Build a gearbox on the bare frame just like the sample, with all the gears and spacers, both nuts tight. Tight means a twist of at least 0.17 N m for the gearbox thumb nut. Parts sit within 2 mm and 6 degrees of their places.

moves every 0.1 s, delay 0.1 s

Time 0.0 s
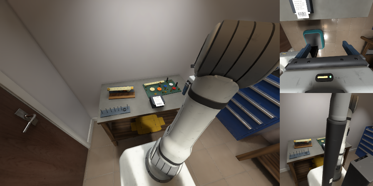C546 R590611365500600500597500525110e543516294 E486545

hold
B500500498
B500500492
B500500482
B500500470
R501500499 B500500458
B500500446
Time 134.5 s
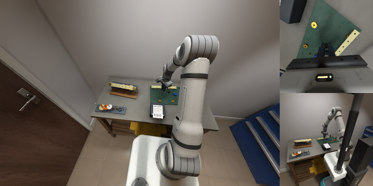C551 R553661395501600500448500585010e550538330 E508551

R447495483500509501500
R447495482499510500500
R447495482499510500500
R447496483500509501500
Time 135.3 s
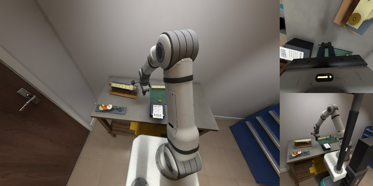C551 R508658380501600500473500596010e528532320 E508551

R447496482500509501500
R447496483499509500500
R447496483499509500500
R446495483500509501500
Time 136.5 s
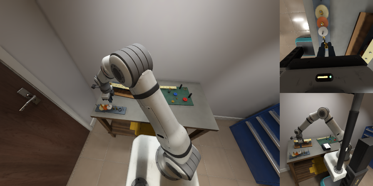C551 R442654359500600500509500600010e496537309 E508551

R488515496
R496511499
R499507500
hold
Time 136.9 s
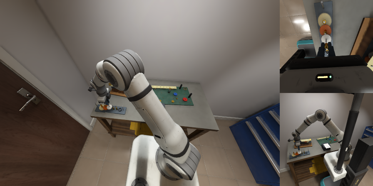C551 R437660357500600500511500599010e490542310 E508551

R501501500
hold
R500500500
hold
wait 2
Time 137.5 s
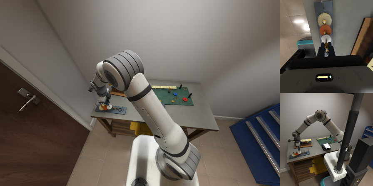C551 R437660357500600500511500599010e490542310 E508551

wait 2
R500501500
R499502500
R499503500
hold
R500503499
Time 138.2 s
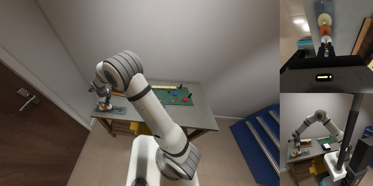C551 R436661357500600500511500599010e490543310 E508551

R500504499
R500505500
R500504500
R500502500
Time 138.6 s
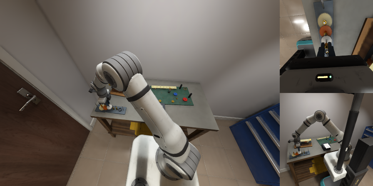C551 R436663357500600500511500599010e489543311 E508551

hold
R500500500
hold
R500501500
R500504500
R500509500
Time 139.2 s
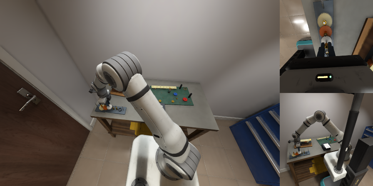C551 R436664357500600500511500599010e489544311 E508551

R500514500
R500516500
R500512500
R500506500
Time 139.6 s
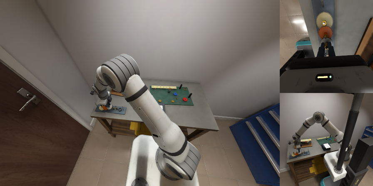C551 R436670357500600500511500599010e487546312 E508551

R500502500
R500501500
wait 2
R500501500500500500540
R500501500500500500540
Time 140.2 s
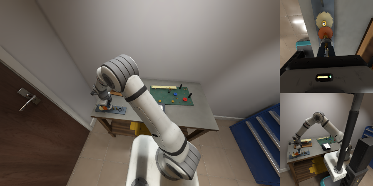C551 R436670357500600500511500599010e486547313 E508551

R500500500500500500540
R501499500500500500532
hold
R500500500
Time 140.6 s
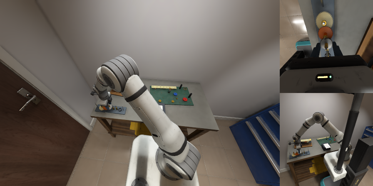C551 R437670357500600500511500599045e486547313 E508551

hold
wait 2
R500499500
R500495500
R500488500
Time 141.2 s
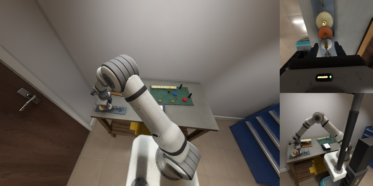C551 R436670357500600500511500599055e487547313 E508551

R505478500
R513467501
R527467504
R542477506
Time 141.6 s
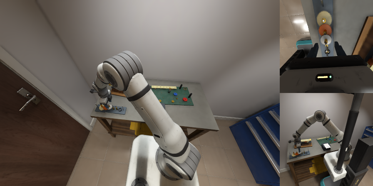C551 R439662357500600500511500599055e491542310 E508551

R553489508
R556497508
R557501508
R557502507
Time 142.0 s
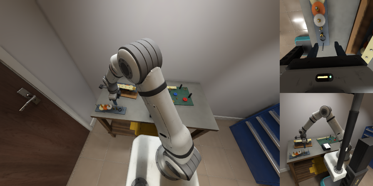C551 R459656360500600500511500599055e503533309 E508551

R557502508
R557502508
R557502508
R557502508
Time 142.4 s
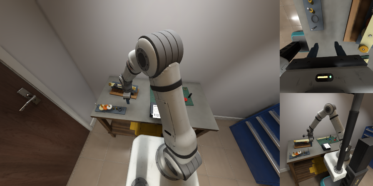C551 R483657364500600500511500599055e515529311 E508551

R557502508
R557502508
R557502508
R557503508500501500500
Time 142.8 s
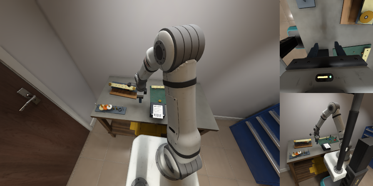C551 R507658367500600500511500599055e527527312 E508551

R556503508
R557503508
R557502508
R557502509
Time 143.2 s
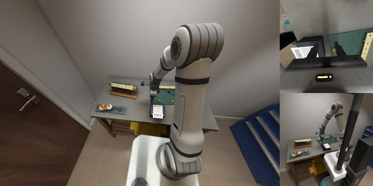C551 R531659370499600500512500599055e538526314 E508551

R557502508
R557503508
R557503509
R557503509
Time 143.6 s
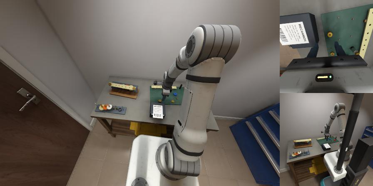C551 R555660373499600500512500599055e549528317 E508551

R557502509
R557502509
R557503508
R558503509
